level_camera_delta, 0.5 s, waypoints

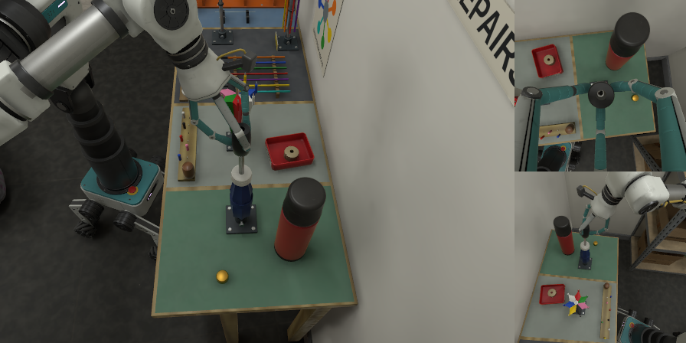R -12 541 428, 36 93 -3, -51 17 -84, 33, tips 0 -22 199, 21 12 199, -19 12 199. Base. Camera 911, 3 84 54, 100 -4 0

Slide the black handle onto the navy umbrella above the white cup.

R500557500500500499485t500518494i475483489m523487491 B500500500
